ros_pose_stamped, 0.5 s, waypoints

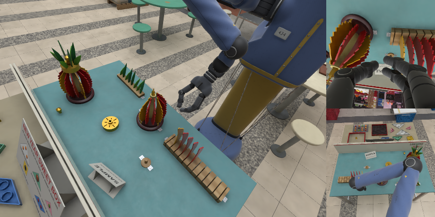R 712 -209 231, 59 -17 -79, 16 98 -9, 8, tips 0 -16 177, 15 15 177, -15 14 178. Base. Camera 1217 12 813, -55 -36 -76, -66 74 13
pose: {position: {x: 0.7122, y: -0.2092, z: 0.2309}, orientation: {x: 0.064, y: 0.943, z: -0.067, w: 0.320}}
gripper: {position: 0.0080}
thumb: {thumb_x: 0.0000, thumb_y: -0.0158, thumb_z: 0.1765}
index: {index_x: 0.0152, index_y: 0.0151, index_z: 0.1775}
middle: {middle_x: -0.0152, middle_y: 0.0143, middle_z: 0.1778}
base: {forward: 0.0000, left: 0.0000, turn_left: 0.000}

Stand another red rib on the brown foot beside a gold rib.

pose: {position: {x: 0.7763, y: -0.0145, z: 0.2273}, orientation: {x: 0.074, y: 0.975, z: -0.163, w: 0.130}}
gripper: {position: 0.0083}
thumb: {thumb_x: 0.0000, thumb_y: -0.0158, thumb_z: 0.1766}
index: {index_x: 0.0152, index_y: 0.0154, index_z: 0.1775}
